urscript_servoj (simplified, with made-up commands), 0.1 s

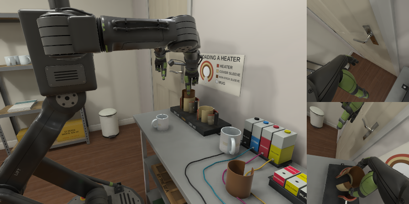R joints 91 5 -110 61 104 -36 -8, 579 90 137, 1 -1 -100, 50 87 0, 68, tips 16 6 124, 24 88 125, 6 89 125, -10 42 57, -21 41 52. L joints 104 42 -115 102 67 -95 126, 514 286 196, 0 1 -100, -41 -91 0, 93, tips 15 7 124, 24 -101 125, 6 -101 125, -10 -40 66, -21 -39 59. Torso joints 383. Base. Camera 100 -707 394, 30 90 -32, 94 -33 -5
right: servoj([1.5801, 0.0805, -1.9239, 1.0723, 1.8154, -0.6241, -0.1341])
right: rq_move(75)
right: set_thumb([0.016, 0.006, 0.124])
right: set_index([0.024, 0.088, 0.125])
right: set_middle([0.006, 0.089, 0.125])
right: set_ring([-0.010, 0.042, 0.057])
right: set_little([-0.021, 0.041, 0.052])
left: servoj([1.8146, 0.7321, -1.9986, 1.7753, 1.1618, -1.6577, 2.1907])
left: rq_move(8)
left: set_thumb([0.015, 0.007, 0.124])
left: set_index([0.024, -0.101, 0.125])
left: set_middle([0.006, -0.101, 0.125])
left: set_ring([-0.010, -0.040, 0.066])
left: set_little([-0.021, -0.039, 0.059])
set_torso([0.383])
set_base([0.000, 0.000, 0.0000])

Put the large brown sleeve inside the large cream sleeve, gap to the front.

right: servoj([1.5418, 0.0717, -1.9270, 1.0497, 1.7961, -0.6021, -0.1431])
right: rq_move(114)
right: set_thumb([0.015, 0.013, 0.124])
right: set_index([0.024, 0.085, 0.125])
right: set_middle([0.006, 0.084, 0.124])
right: set_ring([-0.011, 0.042, 0.058])
left: rq_move(6)
left: set_thumb([0.015, 0.008, 0.124])
left: set_middle([0.006, -0.102, 0.125])
set_base([0.000, 0.000, 0.0001])
